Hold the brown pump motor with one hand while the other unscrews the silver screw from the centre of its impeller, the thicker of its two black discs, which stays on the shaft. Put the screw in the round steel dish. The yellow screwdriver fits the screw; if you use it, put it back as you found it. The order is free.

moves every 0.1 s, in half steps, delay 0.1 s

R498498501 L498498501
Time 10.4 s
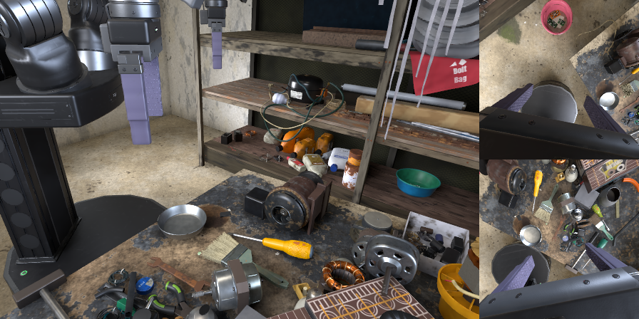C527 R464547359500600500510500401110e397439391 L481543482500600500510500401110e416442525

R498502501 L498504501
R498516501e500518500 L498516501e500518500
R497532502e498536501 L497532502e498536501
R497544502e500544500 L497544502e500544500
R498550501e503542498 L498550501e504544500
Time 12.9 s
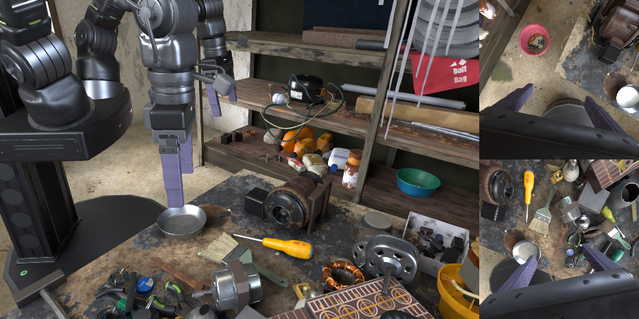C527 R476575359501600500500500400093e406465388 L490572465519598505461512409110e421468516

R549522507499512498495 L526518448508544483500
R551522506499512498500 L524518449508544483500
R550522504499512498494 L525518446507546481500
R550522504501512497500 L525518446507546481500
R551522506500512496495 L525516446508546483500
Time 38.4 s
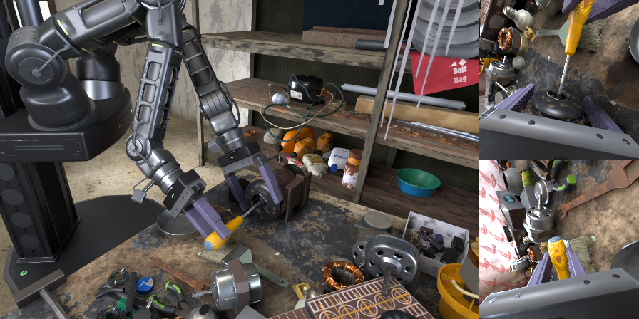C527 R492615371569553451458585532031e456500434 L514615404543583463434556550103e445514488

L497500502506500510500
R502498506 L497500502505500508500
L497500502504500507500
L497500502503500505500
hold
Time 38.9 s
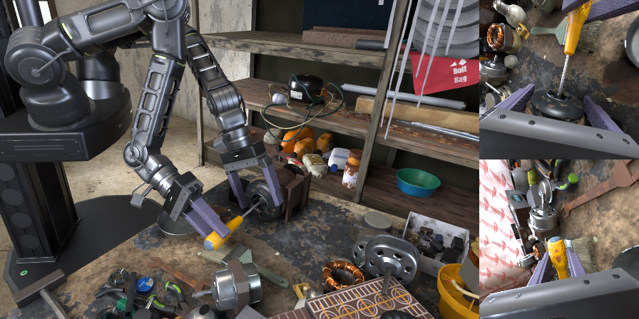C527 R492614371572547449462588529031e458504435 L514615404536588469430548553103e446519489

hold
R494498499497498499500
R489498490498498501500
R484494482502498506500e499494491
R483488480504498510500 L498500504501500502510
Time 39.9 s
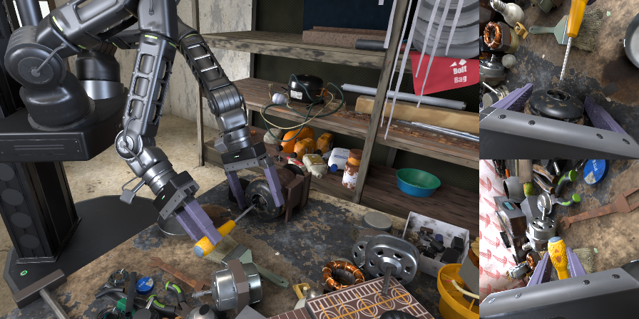C527 R487614366564561454450579536031e453491426 L514615404535589469430546554110e446520488

R483496492531500545500 L487464513
R487494494527498539500 L485458517
R491492494522498531500 L482456516
R495492492520498528500 L482454516
R505484485515490528500 L483454518498494504500
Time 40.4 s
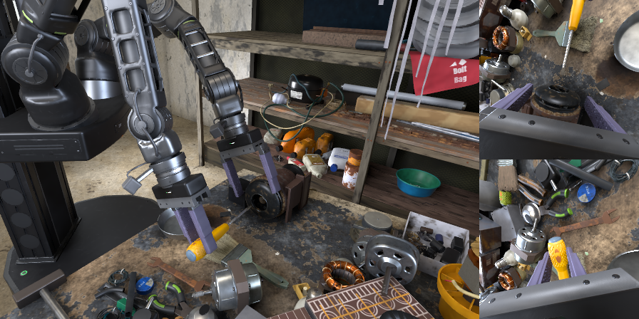C527 R483614363534591478426540554031e434474402 L511607407535589469430546554110e445510493

R517472478512480526500e455514415 L481456519497488507500
R524468478512474523500e480522442 L481458522498484508500
R532464475513466525500 L487472520499474513500
R541460471512456526500 L494488520496462517496
R548466474508450521500 L496496519494456520500
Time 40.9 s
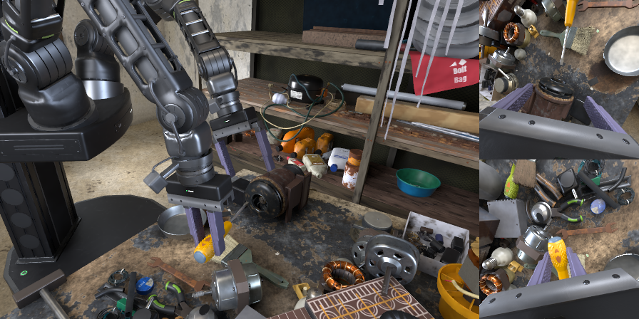C527 R487608357514599492411516544031e425478382 L507596412534590471422544545110e443500497

R551476484503448512500 L496496519494456520494
R557486492499446506500 L494496520496456519500
R560492497497446502500 L494494520495456518497
R560496502497446499500 L496494519495456518500
R561500506496446498500 L494494520496456519500
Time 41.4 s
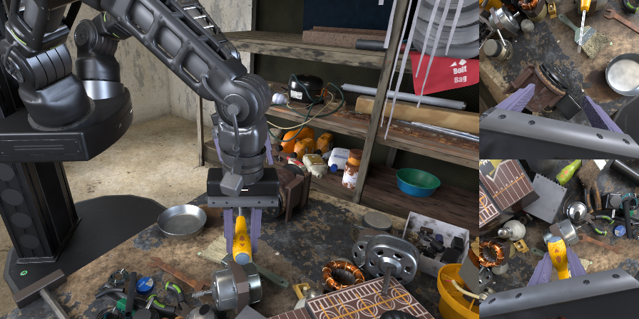C527 R501602351501600500400501496031e434490378 L506595417527594480404529506102e443500496

R560508519496444498500 L493496519494456520500
R555514534496444498500 L495496518493456519496
R554518544496446498500 L494498520495454518500
R553522549497446499500 L490500521494454516500e505506508
R549528554497446499500 L482514523492456510500
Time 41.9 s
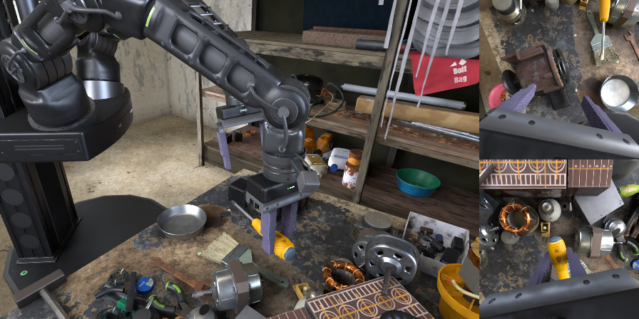C527 R519605357502600498419501442031e444501380 L505595423516598485409508459098e443501496

R544534558496446498500 L477528527492456503496
R536540560498452497500 L476530525493460500500
R525544555499460498500 L478526521494466499500
R517544541499470498500 L483522518496472500500
R508540523499482498500 L486516511497480499500
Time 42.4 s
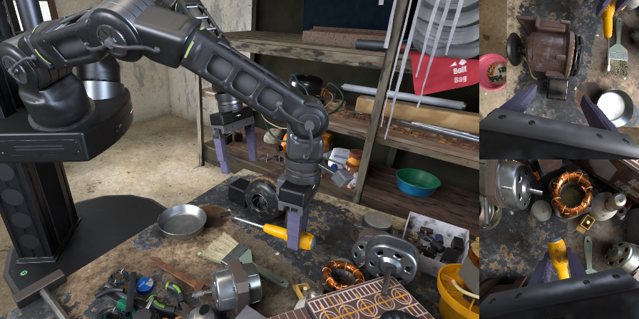C527 R530614371503600498452500413031e452512386 L500601429518597484430501429094e441495499

R502532511 L493508507497490499500
R499522503
R498518501 L498498501500500500500
R498516501
R498510501
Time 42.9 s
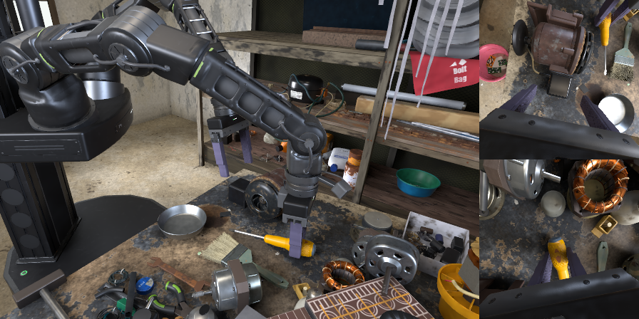C527 R532625375504600498462499407031e454518388 L499604431520597484440499420094e440494499

R498506501500500500520
hold
hold
hold
hold
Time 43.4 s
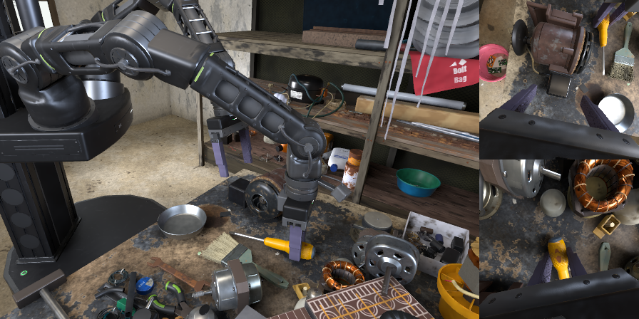C527 R533627375504600498462500407036e455520388 L498604430520597484439500420094e440494499

hold
hold
hold
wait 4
R497474499 L502514499500500500497
R496448500499500498500e488466489 L505532497
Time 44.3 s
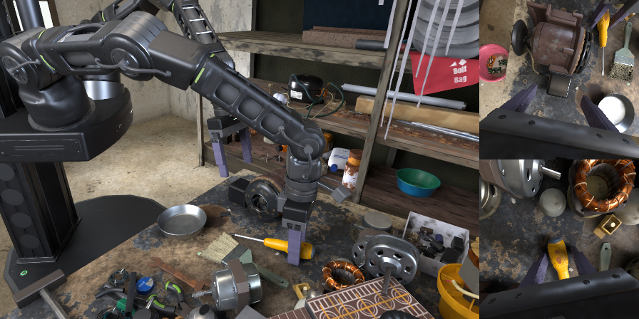C527 R533627375504600498462499407051e455520388 L498604430520597484439500420094e440494499

R489422502501502494500 L507546496
R479408504505504490462 L510552494
R463420512514506477500 L508544495499500498490
R445442521520510468500 L507534496
R432452524526516467500 L505530497499500498495
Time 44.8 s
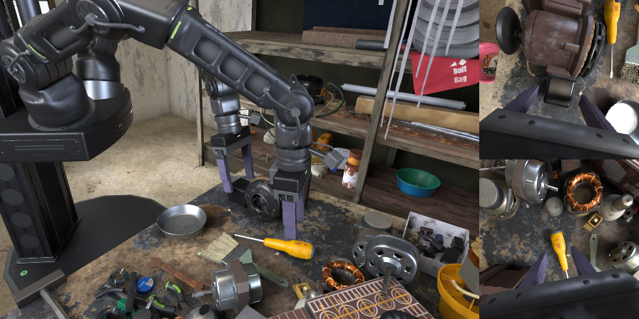C527 R528608377515599501460507409046e444499381 L501616429519597485439500421084e443503495

R423460535544534472500 L505530497
R414470543561552480500 L505524497500500500460
R425482543568562499500 L501514497500500500460
R440492540573564518500 L500502500499500498460
R449496542575564526500 L499500503499500498460
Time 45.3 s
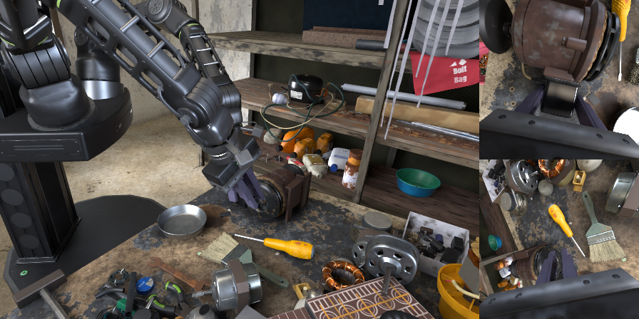C527 R509599385540588526439547436013e416484369 L502623428519597485439500421066e445509492

R452496540577564527500 L498498501500500500490
R452494540577564524500 L498498501500500500490
R453494537575566526500 L498498501500500500490
R459494536574564531500
R464496540575560535500 L498498504
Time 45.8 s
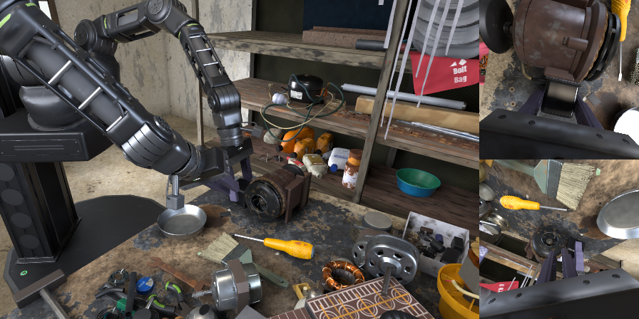C527 R496598396549568555414546521013e402492358 L502623428520597485439500421058e445509492

R467498542576554542500 L496498512500508500500
R473498543574548545500 L494498525500516500500
R474498545575548547500e479544478 L491498539498524501500
R476500544575548547500 L490498547498530501500
R476500541572548547500 L487498546498532501500
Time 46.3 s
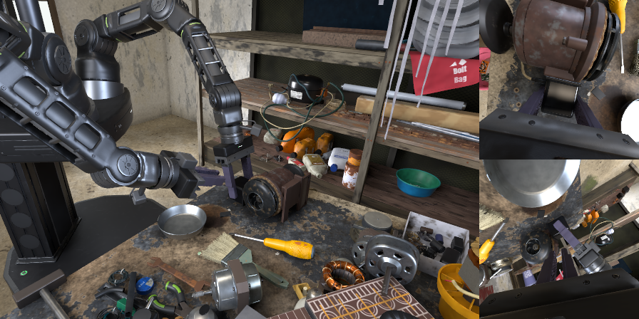C527 R487598409563542565442469575013e394502351 L502623432518597483431500428058e446507497

R476500541572548547500 L486498549499532503500
R475500539573546548500 L488498548499532503500
R477502538573546548500e453566485 L490498547501532502500
R477504538573548548500e443578489 L489498542501534502500
R477504538574548545500e444580493 L491498539501534502500
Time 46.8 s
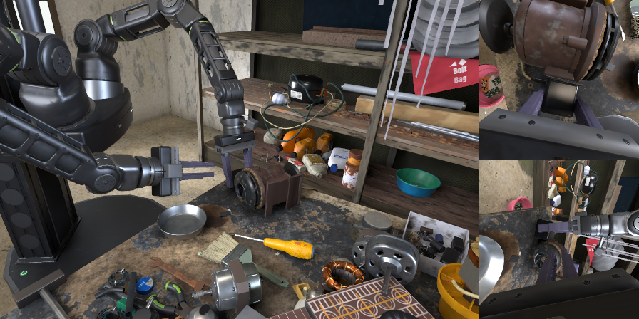C527 R481599420577528558501409542013e383517346 L501623444513597477412500452058e449506512

R480506536577542543500e451584501 L490498537501536502500
R486510530583538537500 L492498536499536503500
R493514526588534527500 L493498533501536502500
R498518523591530520500 L492498531502534503500
R501518521593528516500 L490498530501532502500
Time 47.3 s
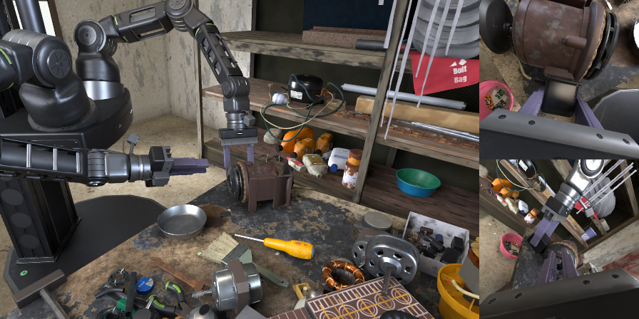C527 R477601428587519545536413467013e370543347 L500623452506596475403500477058e451510524

R502518518595528515500 L492498529499530503500
R502520518595528515500e486598545 L493498523501526502500
R501522516593528516500e500586545 L493498519502520503500
R500522514591528516500e519572538 L495498510502512503500
R501522513586526516500e531562535
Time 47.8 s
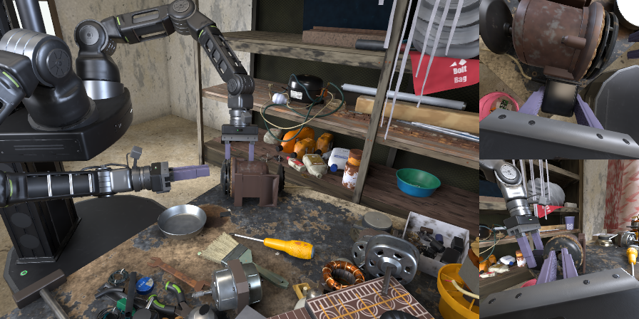C527 R478607434597497523522490403013e368570358 L500623459500596474400500502058e451513529

R500520512575522514500e533550529
R499518510561518511500e526540526
R498514508546514509500e511530524
R499508506532512506500
R499504503517506504500
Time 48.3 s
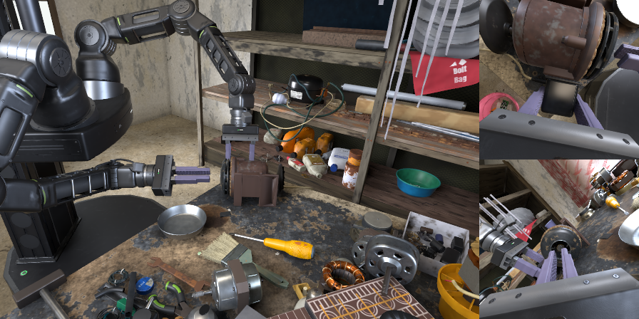C527 R479613436600499501501554416013e375583365 L500623459500596474400500503058e451513530

R499500503
R498498501500500500500
hold
hold
R503496501499500498500
R508494497501500497500
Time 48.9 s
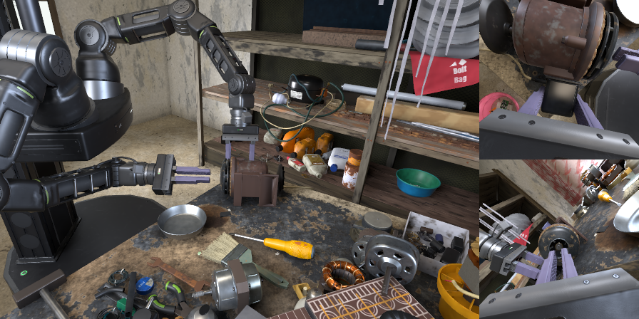C527 R479613437600501498498561421013e374585367 L500623459500597474400500503058e451513530

R509494499
R509496499
R510498501
R510498501
R508498502
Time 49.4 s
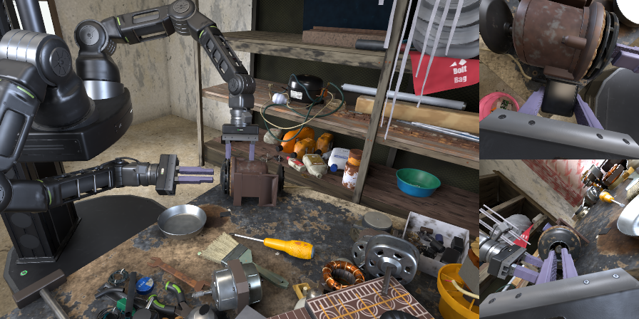C527 R482613436600500498499561421013e375585367 L500623459500597474400500503058e451513530

R508498502
R510498501
R510498501
R508498502
R508498502
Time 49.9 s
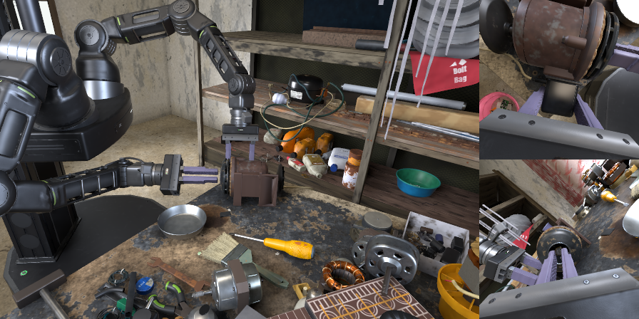C527 R485613436600500498499561421013e377586368 L500623459500597474400500503058e451513530

R510498501
R509498499
R507498500
R508498502e519500497
R508498502e526496493
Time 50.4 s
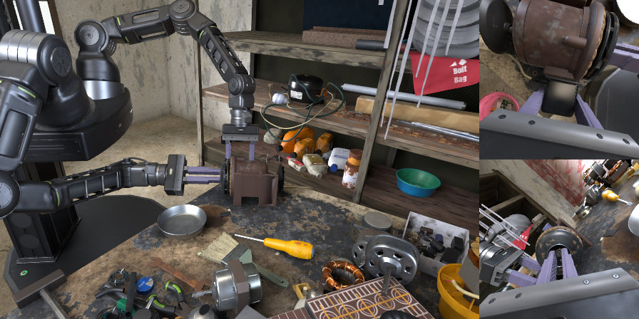C527 R487613436600500498499561421013e378586368 L500623459500597474400500503058e451513530

R506498501e523494495
R503498501e515496498
R503498501
R503498501
R503498501
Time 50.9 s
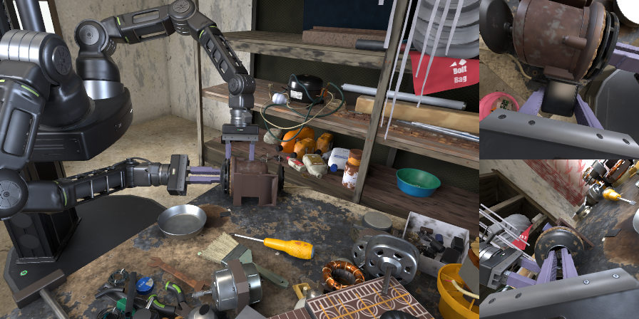C527 R489613436600500498499561421013e383585367 L500623459500597474400500503058e451513530

R503500501
R503500501
R498498501 L498498501500500500500
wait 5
R498498501500500500487
hold
hold
hold
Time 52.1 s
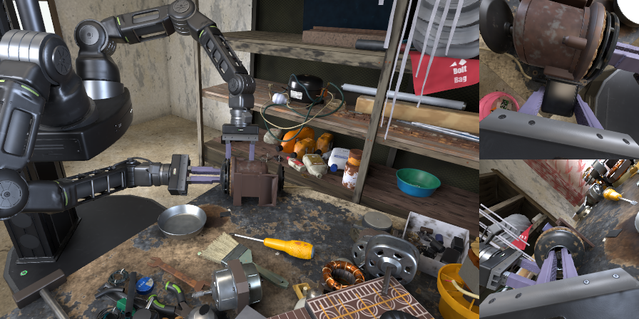C527 R490613436600500498499561421013e383586367 L500623459500597474400500503058e451513530

hold
R501500502
R506500501
R508500502
R510500501
hold
R510500501
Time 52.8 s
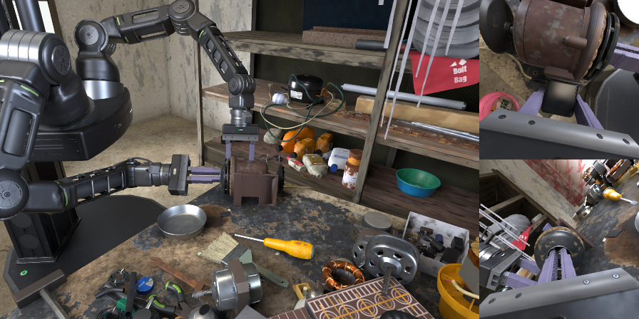C527 R490613436600500498499561421010e383586367 L500623459500597474400500502058e451513530

R512500500
R512500500486500500500
R510500501448500500500
R510500501415502500500
R510500501399500498500
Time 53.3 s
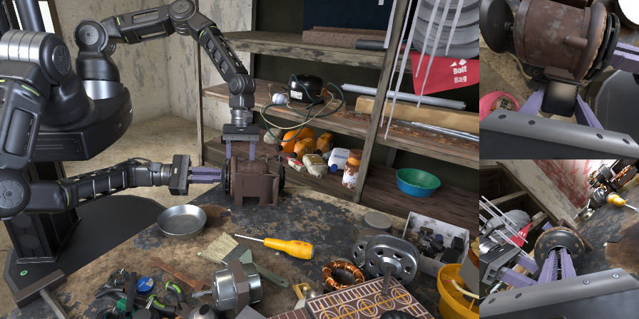C527 R491613436600500499499553415010e385585367 L501623459500597474400500501058e451513530

R512500500397500499500
R512500500397502499500
R511498498396502500500
R511498498396500500500
R513498499396500497500
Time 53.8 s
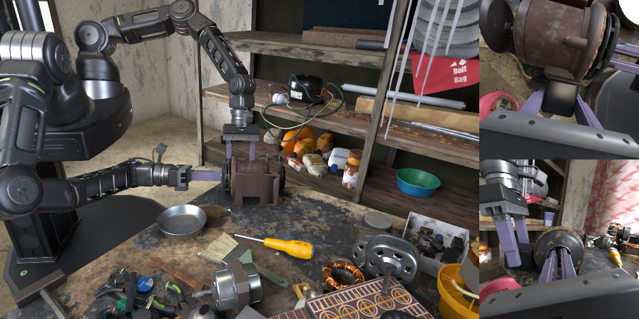C527 R491613436600500498499455411010e393583365 L501623459500597474400500501058e451513530

R513498499396500497500
R511496498396502497500
R511496498396502497500
R511496498396502497500
R513496499397500499500
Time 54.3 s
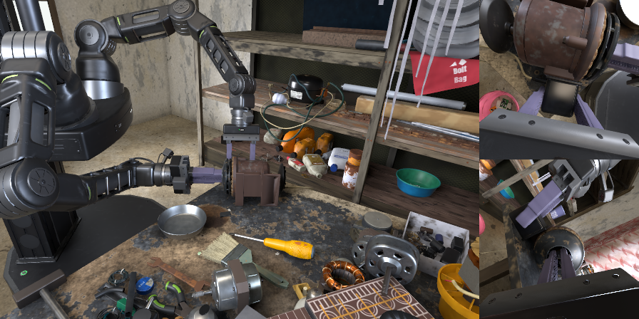C527 R491613436600500499499403478010e403579363 L501623459500597474400500500058e451513530

R513496499397500499500
R513496499396502497500
R513496499396502497500
R513496499396500497500
R513496499396500497500
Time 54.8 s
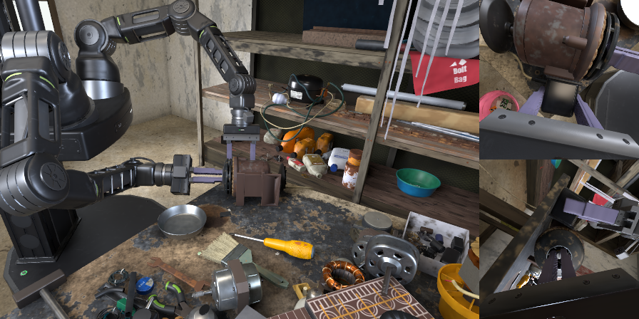C527 R491613436600500498502433574010e407577363 L501623459500596474400500500058e451513530

R513494499396500497500
R513494499396502497500
R513494499396502497500
R512494500396500497500
R512494500397500499500
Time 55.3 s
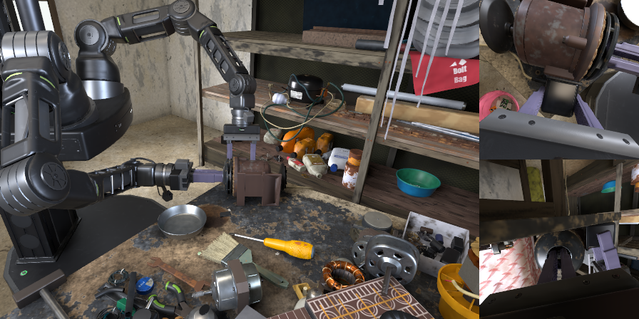C527 R492613436600500498502524597010e407576363 L501623459500596473400500499058e451513530

R512494500396502497500
R514496500396502497500
R514496500397500499500
R513496501397500499500
R512496500411500497510
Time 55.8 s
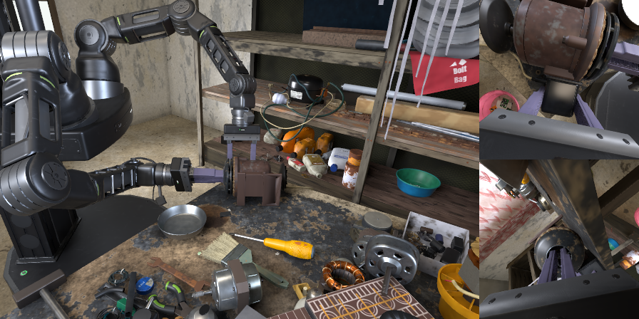C527 R492613436600500498501590544010e408576363 L501623459500596474400500499058e451513530

R504496500447500498503
R500496500494500499500
R496498500548500500500
R491496501585500500500
R488498500600500501500
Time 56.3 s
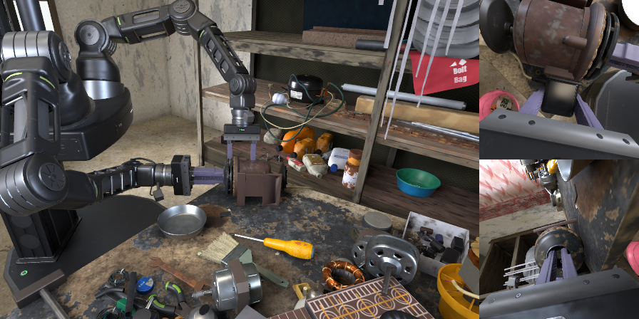C527 R492613436600500499500599511013e406577363 L501623459500596474400500499058e451513530

R491498501603500501500
R496498500603500501500
R498498501602500499500
R498498501600500501500
R497498499600498501500
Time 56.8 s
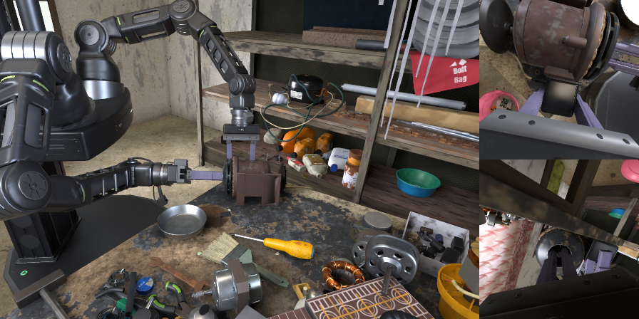C527 R490613436600500498502547589013e397581364 L501623459500596474400500500058e451513530

R497498499602500499500
R498498501602500499500
R498498501600500501500
R498498501601500502500
R498498501601498502500
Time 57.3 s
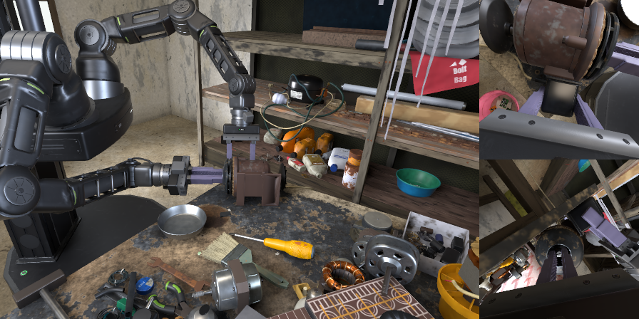C527 R490613436600500498502453588013e390583365 L501623459500596474400500500058e451513530

R498498501602498499500
R498498501602500499500
R498498501601500502500
R497498499601500502500
R498498501600500501500
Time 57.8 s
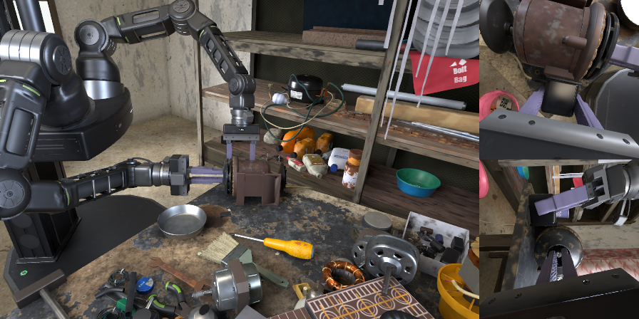C527 R490613436600500498500402520013e384585367 L501623459500596474400500500058e451513530

R498500501600500501500
R498498501602500499500
R498498501602500499500
R498498501601498502500
R498498501601498502500
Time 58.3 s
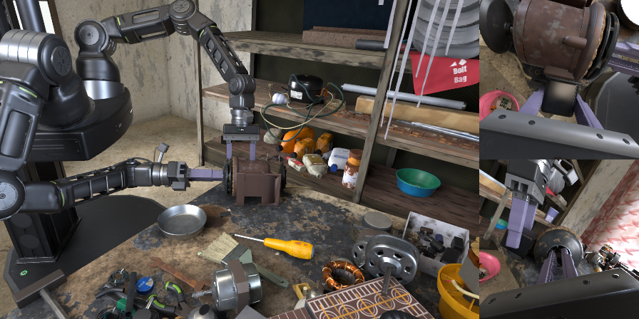C527 R490613436600499498498428430013e379587370 L501623459500596474400500500058e451513530

R498498501602500499500
R498498501602500499500
R497500499601498502500
R500498500601498502500
R500498500602500499500
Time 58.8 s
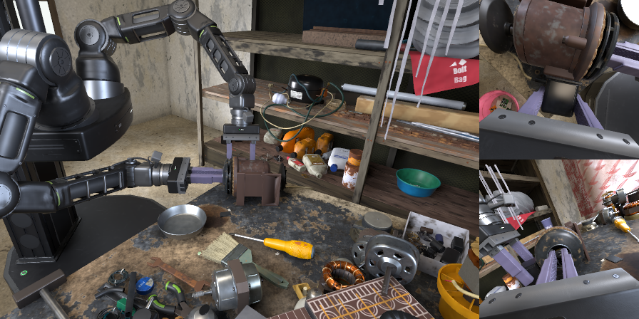C527 R490613436600500498498527404013e375588371 L501623459500596474400500500058e451513530

R498498501602500499500
R498498501588500501500
R498498501549500499500
hold
hold
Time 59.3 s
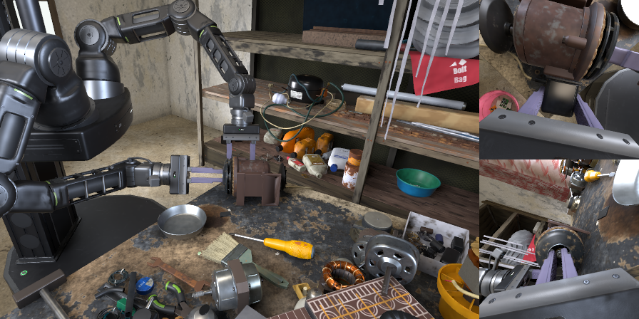C527 R490613436600500498499587451013e373589373 L501623459500596474400500500058e451513530

hold
R506498498
R516500499500500500487
R514500500
R510498501
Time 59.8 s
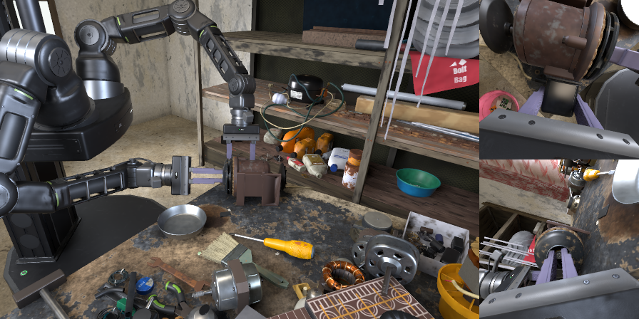C527 R491613436600499498500588453013e374590373 L501623460500596474400500500058e451513530

hold
hold
hold
R510498501498500501500
R510498501469500500500
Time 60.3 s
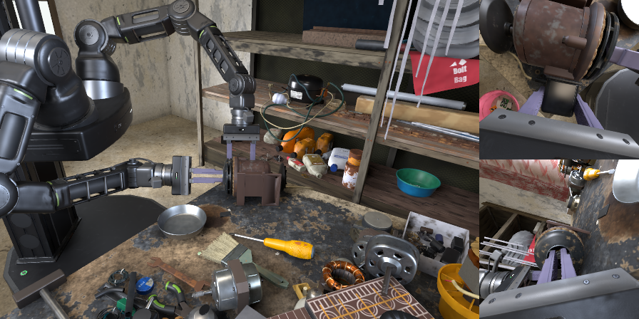C527 R491613436600499498500588453010e374590373 L501623460500597474400500500058e451513530

R512498500428500498500
R512498500402500498500
R512498500397502499500
R512500500397502499500
R511500498396502500500
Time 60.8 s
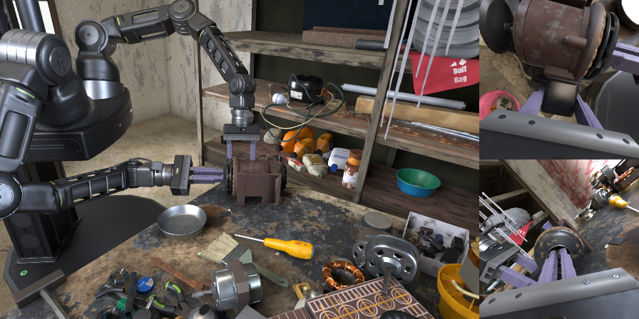C527 R492613436600500499499542409010e378588371 L501623460500597474400500500058e451513530

R511500498395500498500
R511500498396500500500
R512500497396502500500
R512500497396502497500
R512498497396502497500
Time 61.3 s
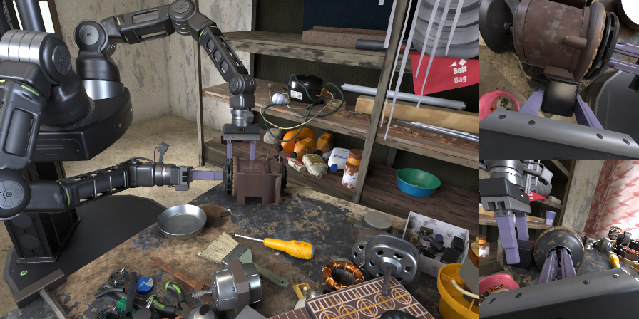C527 R492613436600500499499448414010e385586367 L501623460500597474400500500058e451513530

R512498497396502500500
R512498497396502500500
R512498497396502497500
R511498498396500497500
R512498497395500498500
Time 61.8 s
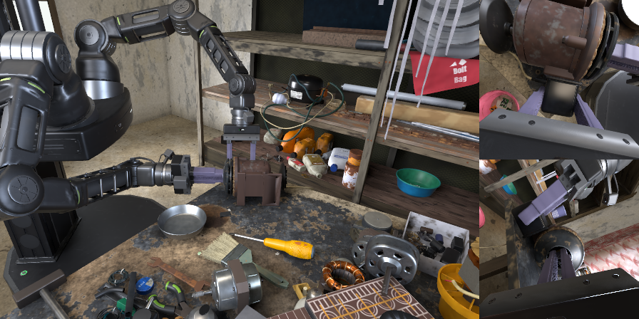C527 R492613436600500499500400495010e394582365 L501623460501596474400500499058e451513530

R512496497396502497500
R512496497396502497500
R512496497396502497500
R512496497396502497500
R512496497396502497500
